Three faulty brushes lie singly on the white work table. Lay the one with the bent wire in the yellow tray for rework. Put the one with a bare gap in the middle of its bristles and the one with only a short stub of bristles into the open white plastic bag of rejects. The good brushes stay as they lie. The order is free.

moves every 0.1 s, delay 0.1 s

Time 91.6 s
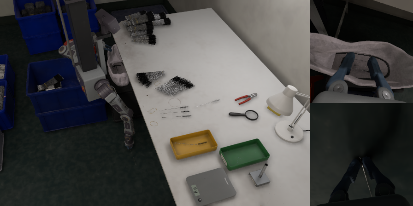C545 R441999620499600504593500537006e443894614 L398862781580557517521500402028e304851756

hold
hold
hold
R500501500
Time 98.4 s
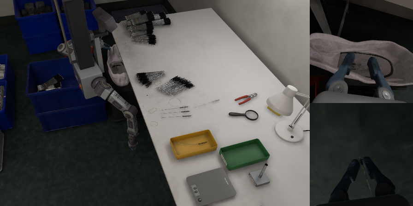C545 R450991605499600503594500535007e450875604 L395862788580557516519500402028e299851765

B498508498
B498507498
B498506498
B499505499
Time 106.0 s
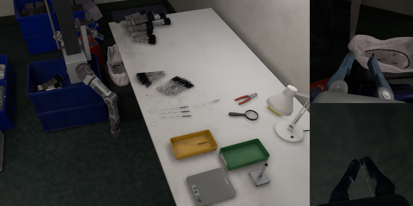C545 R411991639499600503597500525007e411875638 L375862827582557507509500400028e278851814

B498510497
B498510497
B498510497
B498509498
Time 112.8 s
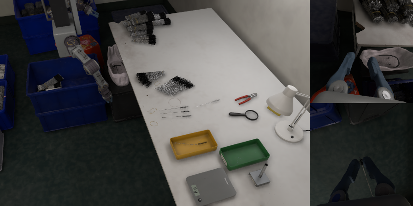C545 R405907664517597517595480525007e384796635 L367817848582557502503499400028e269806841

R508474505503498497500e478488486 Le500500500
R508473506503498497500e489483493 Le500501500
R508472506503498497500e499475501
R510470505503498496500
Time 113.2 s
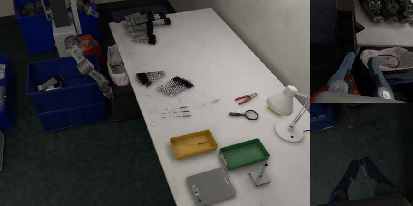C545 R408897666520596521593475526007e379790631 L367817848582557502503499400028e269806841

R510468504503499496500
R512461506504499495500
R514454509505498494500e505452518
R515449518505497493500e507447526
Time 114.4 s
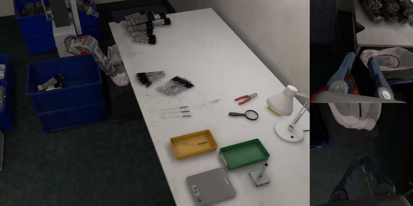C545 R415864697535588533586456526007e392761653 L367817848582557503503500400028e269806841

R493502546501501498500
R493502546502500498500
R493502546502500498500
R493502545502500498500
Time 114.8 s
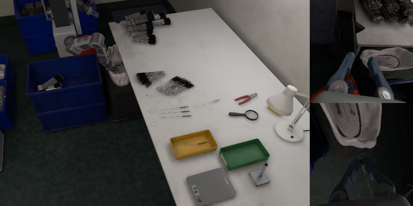C545 R413865714537587533585454525007e401762670 L367817848582557503503500400028e269806841

R492502544501500498500
R492502544501500498500
R493502545501501498500
R493502547502501498500
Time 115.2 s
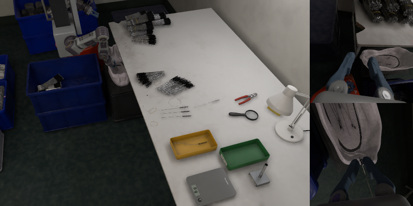C545 R411866730540585534584451524007e404762692 L367817848582557503503500400028e269806841

R492502550
R491503555501500498500
R490503560501501497500e486513552
R490506563502501497500e486520548
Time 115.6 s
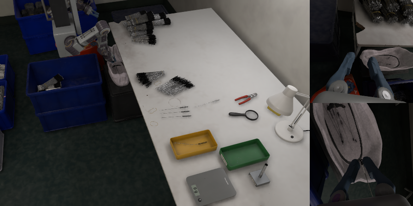C545 R409867748542584535583449523007e400765713 L367817848582557503503500400028e269806841

R491510563e493530537
R493521557e502545526
R496533550500500502500e509556514
R500543537498499504500e509560508
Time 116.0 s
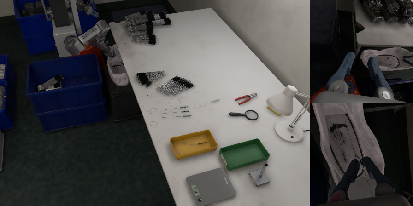C545 R406872770544583536582447521007e399779724 L367817848582558503503500400028e269806841

R503549528497499506500e505558504
R504551520497499506500e500555503
R504549517497498506500e497551501
R504546515498498506500e493545502
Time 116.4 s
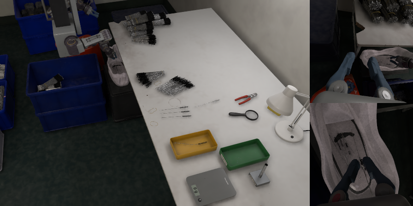C545 R406889781537587533586454523007e400799726 L367817848582557503503500400028e269806841

R504542513498498505500e490542502
R504538512498499505500e487540502
R504534511498499504500e485537501
R504528508498499503500e484531502
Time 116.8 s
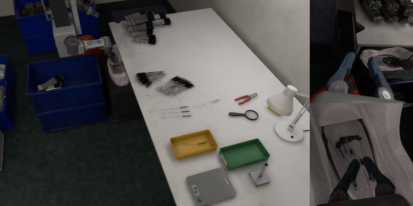C545 R407904787531590531588461526007e395814728 L367817848582557503503500400028e269806841

R503523506499499502511
R503514502
R502507500500499501500
R502502499
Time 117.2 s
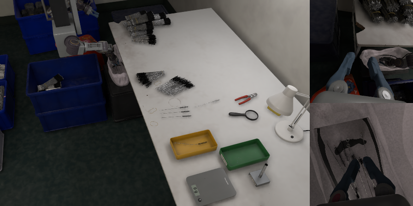C545 R408911789528591530589464527014e391820729 L367817848582557503503500400028e269806841

hold
hold
hold
R500493496501500499500
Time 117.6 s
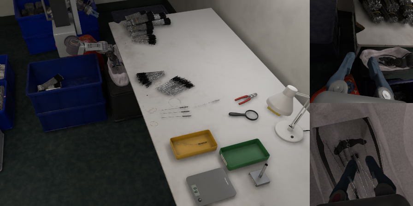C545 R408911789527591530589464527018e391820729 L367817848582557502503500400028e269806841

R500485493502499498500
R501477490503499497500
R501472488504498497500
R500468486505498497500
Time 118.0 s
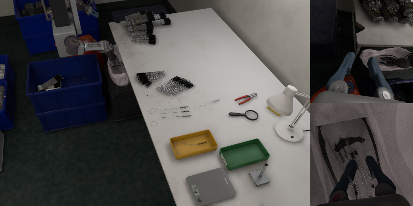C545 R408905787529590533588461527018e398814724 L367817848582557502503499400028e269806841

R500465484505498496500
R500461483505498496500
R500458482506498496500
R500455481506497495500
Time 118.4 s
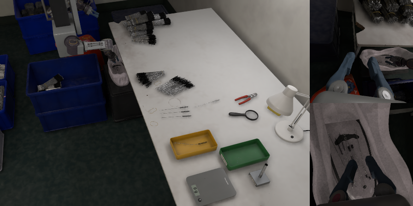C545 R408892781533586539585455527018e405803716 L367817848582557502503499400028e269806841

R499453480507497495500
R496451478507497495500
R492452477507497496500
R487457478506497500500
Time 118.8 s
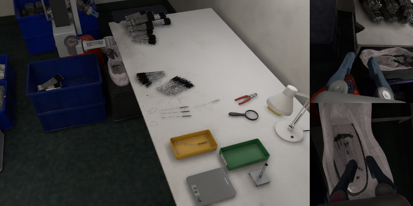C545 R407875773536580548581448526018e410791705 L367817848582557502503499400028e269806841

R483465480505496504500
R487478487503497505500
R493490494
hold
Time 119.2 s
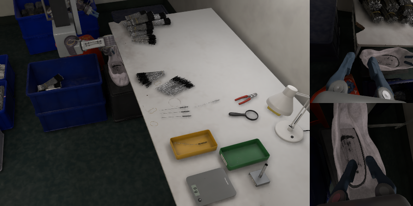C545 R402864767532578554582449526018e411785697 L367817848582557502503499400028e269806841

hold
hold
hold
hold
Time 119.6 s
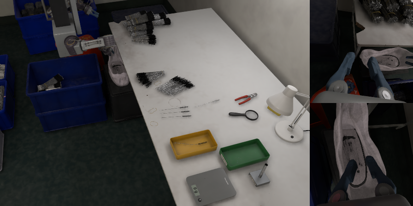C545 R401864767531578554582449526018e411785697 L367817848582557502503500400028e269806841

hold
hold
hold
hold
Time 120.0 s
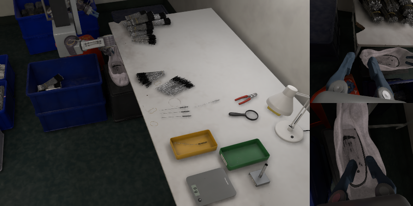C545 R401864767531578554582449526018e411785697 L367817848582557502503500400028e269806841

hold
hold
hold
hold
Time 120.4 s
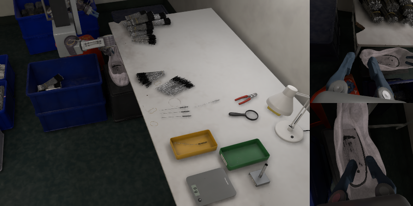C545 R401864767531578554582449526018e411785697 L367817848582557502503500400028e269806841

done
